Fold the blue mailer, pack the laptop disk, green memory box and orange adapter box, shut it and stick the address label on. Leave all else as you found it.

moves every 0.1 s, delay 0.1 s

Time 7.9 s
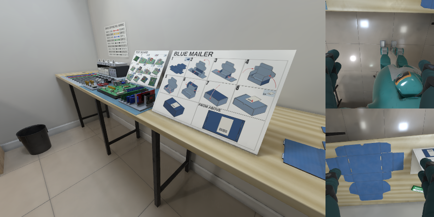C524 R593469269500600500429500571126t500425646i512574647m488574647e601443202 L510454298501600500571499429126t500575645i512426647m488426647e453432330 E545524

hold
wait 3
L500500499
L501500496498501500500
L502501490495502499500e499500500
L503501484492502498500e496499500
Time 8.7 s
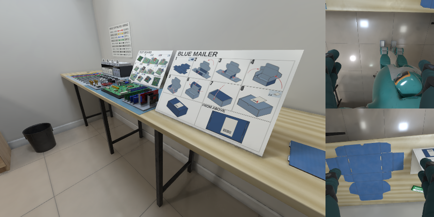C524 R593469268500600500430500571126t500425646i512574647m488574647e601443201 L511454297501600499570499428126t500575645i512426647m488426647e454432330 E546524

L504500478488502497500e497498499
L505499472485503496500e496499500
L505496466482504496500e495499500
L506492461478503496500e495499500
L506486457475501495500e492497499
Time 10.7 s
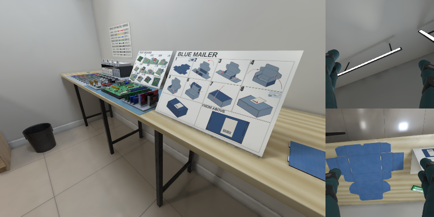C524 R593469268500600500430500571126t500425646i512574647m488574647e601443201 L547396260570481431555453569126t500575645i512426647m488426647e440429328 E546524

L519502532485484509500
L515506528488486509500
L511509524490488509500
L508507519493491507500
L505505513495494505500
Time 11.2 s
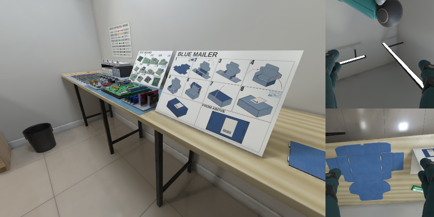C524 R593469268500600500430500571126t500425646i512574647m488574647e601443201 L557398278589481459538483591126t500575645i512426647m488426647e438428328 E546524

L503504507497496503500
L501502502
hold
hold
L500500501
L501502504499498501500
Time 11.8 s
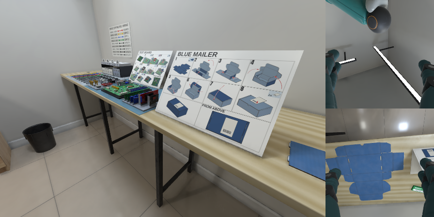C524 R593469268500600500430500571126t500425646i512574647m488574647e601443201 L559400282592483466533490594126t500575645i512426647m488426647e437428327 E546524

L503505509496496503500e500502501
L505510516494493506500e499504502
L506515523492489509500e498502501
L505522528490487513500e497500499
L504531533488485516500
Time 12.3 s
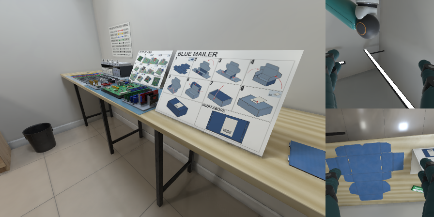C524 R593468268500600500430500571126t500425646i512574647m488574647e601443201 L561404289597489478523501597126t500575645i512426647m488426647e436428328 E546524

L500539535487483519500
L494550536486481523500e495500499
L486556533486481526500e494502500
L477562529486482529500
L467564523486483532500
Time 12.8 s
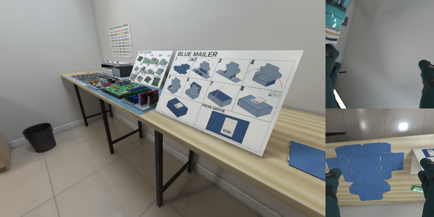C524 R593469268500600500430500571126t500425646i512574647m488574647e601443201 L557432310595531511480529594126t500575645i512426647m488426647e431429327 E546524

L459565515487484534500
L451561507487486535500
L446554500488489534500
L442545494489492533500
L442535491490495532500
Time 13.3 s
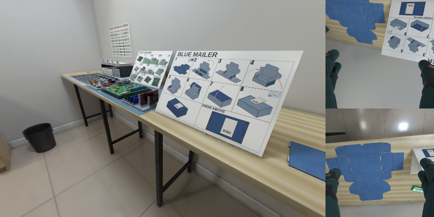C524 R593469268500600500430500571126t500425646i512574647m488574647e601443201 L534464315559579517442526577126t500575645i512426647m488426647e428430327 E546524

L446526489491497529500
L452518488492498526500
L459512489493499522500
L468507491494500517500
L477503494496501512500
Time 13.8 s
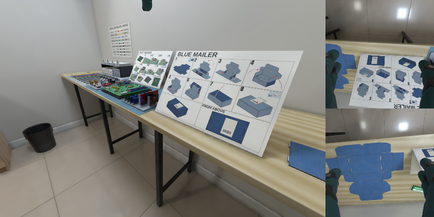C524 R593469268500600500430500571126t500425646i512574647m488574647e601443201 L504478309512599504430505571126t500575645i512426647m488426647e426431327 E546524

L487501497498500507500
hold
hold
hold
hold
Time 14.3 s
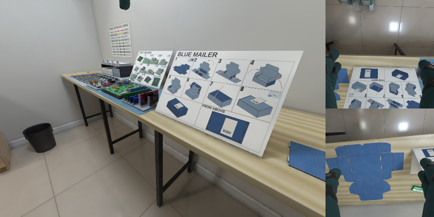C524 R593469268500600500430500571126t500425646i512574647m488574647e601443201 L497479307500600500429500571126t500575645i512426647m488426647e426431327 E546524

L500500500
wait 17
R497502491t500504500i500496500m500496500e503497490 Lt500496500i500504500m500504500
R493504481t500512500i500488500m500488500e506494478 Lt500488500i500512500m500512500
R490506471e506490468 Lt500488500i500512500m500512500
R487507465t500510499i500490499m500490499e505488460 Lt500490500i500511500m500511500
R485507461t500507499i500489499m500489499e503488457 L500500499500501500500t500493500i500511500m500511500
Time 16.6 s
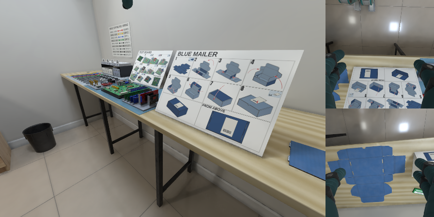C524 R591471260501600500430501571111t500435646i512563647m488563647e603440193 L497479307500600500429500571111t500565646i512437647m488437647e426431327 E546524

R485510459t500506500i500489500m500489500e503495458 L500501500t500495500i500511500m500511500
R485509458t500506500i500488500m500488500 Lt500495500i500511500m500511500
R485509458t500506500i500487496m500487496 Lt500494499i500511498m500511498
R485508461t500508500i500488493m500488493 Lt500492500i500511494m500511494
R487508465t500508500i500486486m500486486 Lt500492499i500512488m500512488
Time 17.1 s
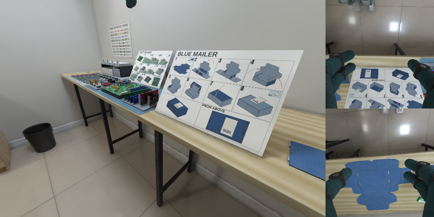C524 R583475238501600500430501571084t500445645i512546646m488546646e604438170 L497479307500600500430500571085t500555646i512453647m488453647e426431327 E546524

R490506473t500509498i500489487m500489487 Lt500491498i500512486m500512486
R493504481t500509494i500496493m500496493 Lt500491495i500506492m500506492
R496502491t500509491i500498497m500498497 Lt500491492i500504495m500504495
Rt500511487i500499499m500499499 Lt500490488i500502498m500502498
Rt500511494 Lt500488492i500501499m500501499
